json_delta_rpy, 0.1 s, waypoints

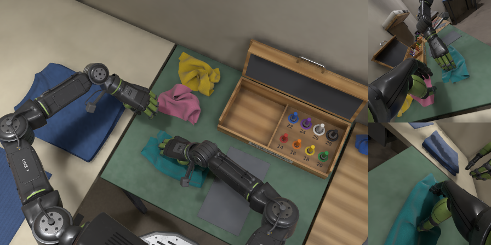R 422 104 854, 1 1 -100, 1 100 1, 96, tips 16 -15 122, 21 99 125, 4 98 125, -13 99 122, -28 97 106. L 490 250 962, 1 -22 -98, -10 97 -22, 30, tips 15 -24 125, 21 -69 125, 4 -69 125, -12 -69 122, -28 -72 109. Base. Camera 84 -174 2371, 29 19 -94, 45 -89 -4

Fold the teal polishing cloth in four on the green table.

{"right": {"position": {"x": -0.2, "y": 0.0, "z": -1.5}, "rotation": {"roll": -0.1, "pitch": 0.1, "yaw": 0.1}, "grip": 0.95, "thumb": {"thumb_x": -1.0, "thumb_y": 9.2, "thumb_z": 2.0}, "index": {"index_x": -0.1, "index_y": 0.1, "index_z": 0.1}, "middle": {"middle_x": 0.1, "middle_y": 2.4, "middle_z": 0.2}, "ring": {"ring_x": 0.1, "ring_y": -0.1, "ring_z": 0.5}, "little": {"little_x": -0.1, "little_y": 1.5, "little_z": -0.4}}, "left": {"position": {"x": 0.1, "y": 0.4, "z": -0.6}, "rotation": {"roll": 0.0, "pitch": 0.0, "yaw": -0.1}, "thumb": {"thumb_x": -0.2, "thumb_y": -0.1, "thumb_z": 0.0}, "index": {"index_x": 0.2, "index_y": -0.4, "index_z": -0.1}, "middle": {"middle_x": -0.3, "middle_y": 0.0, "middle_z": -0.1}, "ring": {"ring_x": -0.1, "ring_y": -0.1, "ring_z": -0.2}, "little": {"little_x": 0.3, "little_y": 0.0, "little_z": -0.1}}}
